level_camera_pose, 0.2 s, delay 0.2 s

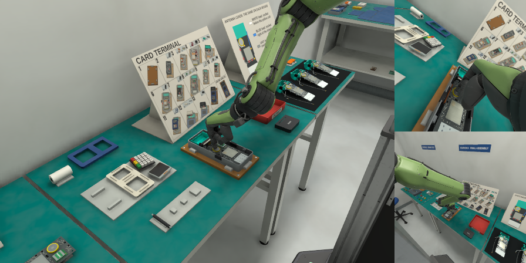R 60 579 761, -4 100 0, -79 -3 62, 0, tips 21 44 80, 18 48 125, 6 44 74, -10 40 66. Base. Camera 1443, 0 57 82, 100 0 0
R515645440496600500421497562000t500500500i500500500m500500500r500500500 B500500500

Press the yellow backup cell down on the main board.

R515643440497600500421497562000i499500500
